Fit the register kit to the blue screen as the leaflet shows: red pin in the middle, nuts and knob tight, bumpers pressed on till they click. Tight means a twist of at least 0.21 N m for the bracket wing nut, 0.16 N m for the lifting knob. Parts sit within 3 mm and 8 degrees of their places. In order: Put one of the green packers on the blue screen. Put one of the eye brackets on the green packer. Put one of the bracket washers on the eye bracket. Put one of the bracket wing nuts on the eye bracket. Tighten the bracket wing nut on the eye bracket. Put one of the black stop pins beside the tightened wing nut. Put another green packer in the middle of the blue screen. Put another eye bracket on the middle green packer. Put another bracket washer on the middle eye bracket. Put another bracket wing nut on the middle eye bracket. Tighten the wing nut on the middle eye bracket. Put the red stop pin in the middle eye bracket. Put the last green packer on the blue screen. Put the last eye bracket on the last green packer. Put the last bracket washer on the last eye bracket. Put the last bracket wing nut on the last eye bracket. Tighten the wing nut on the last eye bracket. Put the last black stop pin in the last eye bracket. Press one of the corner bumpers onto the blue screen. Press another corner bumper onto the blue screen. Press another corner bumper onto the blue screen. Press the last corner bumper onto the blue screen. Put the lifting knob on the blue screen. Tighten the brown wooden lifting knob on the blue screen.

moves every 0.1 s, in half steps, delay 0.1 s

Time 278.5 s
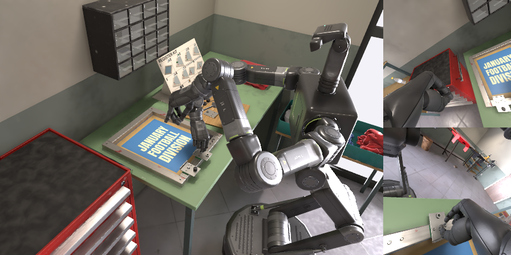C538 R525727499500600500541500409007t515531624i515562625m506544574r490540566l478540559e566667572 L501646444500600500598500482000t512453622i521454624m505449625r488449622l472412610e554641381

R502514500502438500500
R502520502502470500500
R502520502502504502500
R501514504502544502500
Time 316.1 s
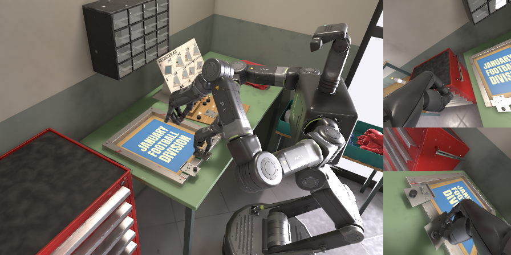C538 R525732499500600499401501514008t516530625i515562625m506544574r490540566l478540559e567667574 L501646444500600500598500482000t512453622i521454624m505449625r488449622l472412610e554641381

R502498502502594500500
R504498503502594500500t500502499e481524421
R504498503500594500500e479496420
R504496503502578500500e480474433
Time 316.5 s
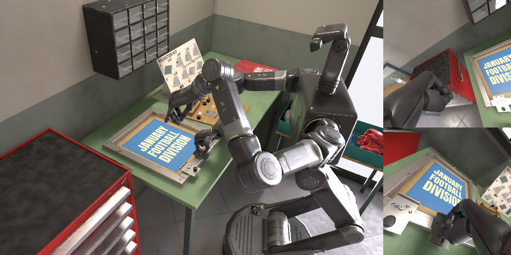C538 R525732499500600499428500570006t515532624i515562625m506544574r490540566l478540559e563673559 L501646444500600500598500482000t512453622i521454624m505449625r488449622l472412610e554641382

R504496503502546500500
Ri500501500
hold
Rt500499501
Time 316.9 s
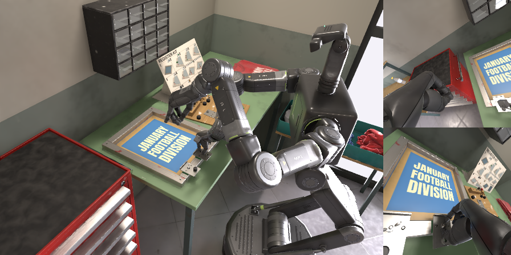C538 R525732499500600500451500587005t515532624i516562625m506544574r490540566l478540559e560670551 L501646444500600500598500482000t512453622i521454624m505449625r488449622l472412610e554641382

R502498500500496500500i499501500
R502492500500484500500
R502488500500470500500
R502482502500448500500e503468539
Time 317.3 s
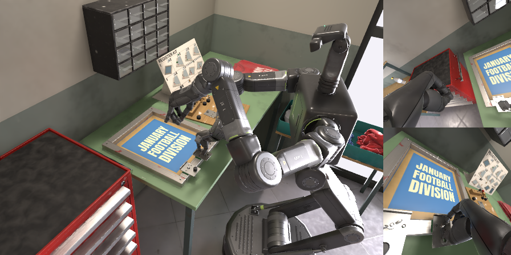C538 R525731499500600500445500584007t515531625i515563625m506544574r490540566l478540559e560670551 L501646444500600500598500482000t512453622i521454624m505449625r488449622l472412610e554641382

R502482502498430500500e506460554
R502482502498412500500e513458572
R504488503500406500500e520466577 L501502504500502500500
R504490503500402500500e526468578 L486534520498516498500
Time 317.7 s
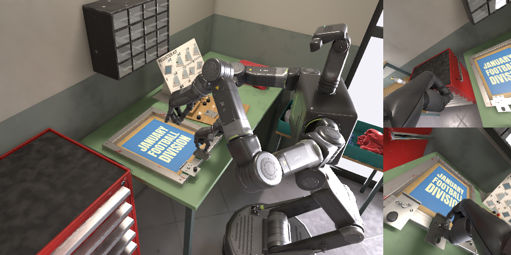C538 R525729499501600500413500549007t515531625i515563625m506544574r490540566l478540559e561663561 L501646444500600500598500482000t512453622i521454624m505449625r488449622l472412610e554641382

R502494500498402500500e530472577 L466572538499530496500
R502498500498402500500 L453604552497542493500
R500500502498402500500e532476565 L449608555497544493500
R502496502498404502500 L451606554497544493500
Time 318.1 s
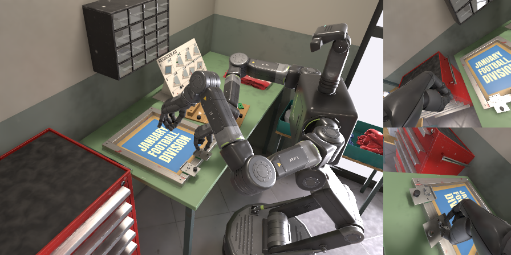C538 R525728499501600501401501486007t515531625i515563625m506544574r490540566l478540559e567658575 L494660451503600498593496462000t512453622i521454624m505449625r488449622l472412610e552647383

R504496503498404500500 L453604554497544495500
R504496501498416500500e511452514 L458594547497540495500
R500496502498430500500 L466578540498532498500
R500496500498440500500e498452489 L471566533498528498500
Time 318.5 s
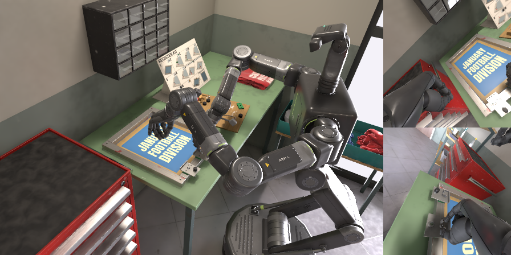C538 R525728499501600501426501433007t515531625i515563625m506544574r490540566l478540559e571651583 L485679461507600495579491439000t512453622i521454624m505449625r488449622l472412610e547656390

R500498500498442500500 L474564532498526498500
R498496500498444502500e501526506 L473562533496526497500
R500498502500444502500e505570517 L473560533496524499500
R502500502500442500500e506596513 L471562535496526499500
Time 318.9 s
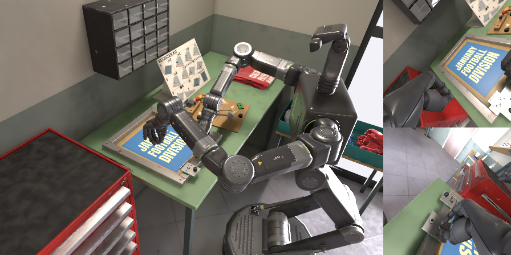C538 R524728499500600500456500410007t515531625i515563625m506544574r490540566l478540559e571647582 L479692467508599492566489426000t512453622i521454624m505449625r488449622l472412610e544662398

R504498503500428500500 L465576542496532497500
R504498501498416500500 L460590547496538497500
R504498501498416500500 L461592545494538497500
R502498498500424500500 L463580542494534499500
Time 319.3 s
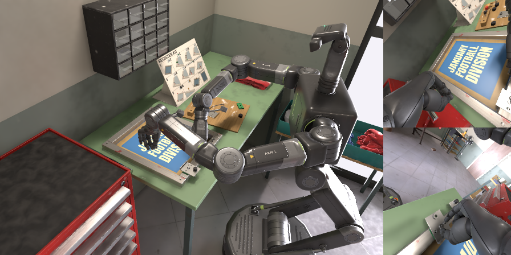C538 R525728499500600500502500400007t515531625i515563625m506544574r490540566l478540559e571663582 L472708475508599487548485414000t512453622i521454624m505449625r488449622l472412610e540666411

R502498500500428500500 L471574533496528499500
R502498498500420500500 L486578520498518502500
R502500500500414500500e467504416 L497580506
R502508498500424502500 L502572498
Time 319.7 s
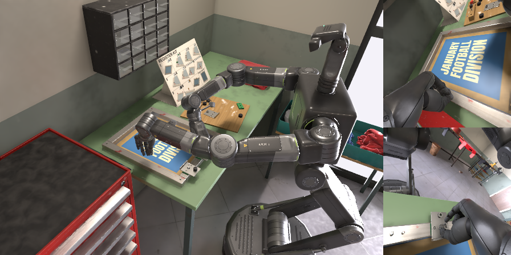C538 R525728499501600500551499414007t515531625i515563625m506544574r490540566l478540559e566668571 L467723480507598484533482407000t512453622i521454624m505449625r488449622l472412610e539669431

R502514498502444502500 L503556496
R502520500502478500500 L502544500
R502516502502512500500 L504534501
R502510502500550500500 L504528503
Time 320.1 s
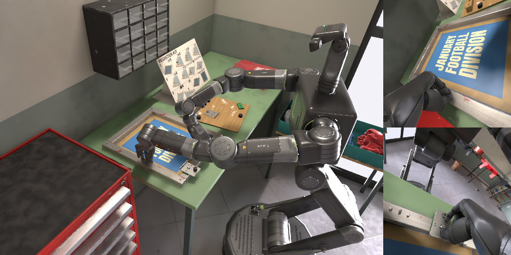C538 R525731499500600500574500433007t515531625i515563625m506544574r490540566l478540559e562669560 L467735480506598484534483407000t512453622i521454624m505449625r488449622l472412610e540674434

R502502502500576500500e526498574 L504524501
R502498502500592500500 L504530499
R500498502500596500500 L505536497
R500500500500594500500e533476572 L505538497
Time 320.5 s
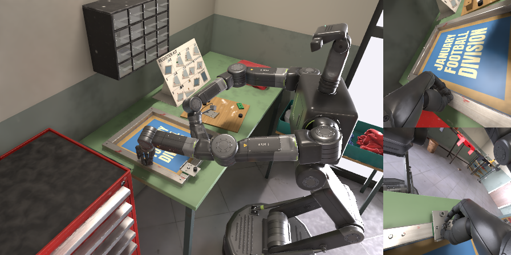C538 R525732499500600501533501406008t513531625i515563625m506544574r490540566l478540559e566669571 L467736480505599484534484407000t513454622i521455623m505451624r488449622l472412610e540674438

R498500500498592500500t503501499
R500500498498584500500
R498500498498576500500t504502499e511444527 Li498517490
R496498499500570500500
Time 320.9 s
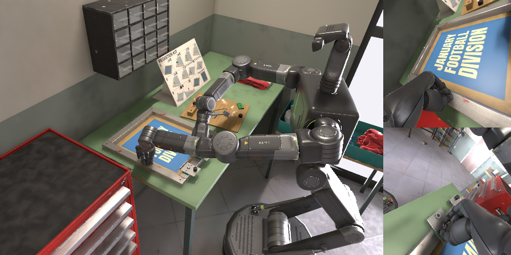C538 R526732499500600501476501403008t515530624i515563625m506544574r490540566l478540559e571664582 L467736480505599484534483407000t513454622i521456623m505451624r488449622l472412610e540673440

R496498501500566500500e504468509
R494500501500566500500t500502500e509520514
R494502501500572500500i500499500e515570515
R491500502500582500500t499500500
